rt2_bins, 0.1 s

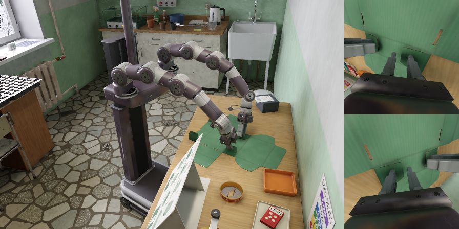R 598 27 33, 8 46 -88, -4 89 46, 32. L 600 141 32, 9 -45 -89, 5 89 -45, 32. Base. Camera 1059 -1065 947, -53 67 -52, 80 60 -5

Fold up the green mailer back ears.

0 128 123 135 118 127 127 168 128 133 135 136 127 130 169 128 128 128
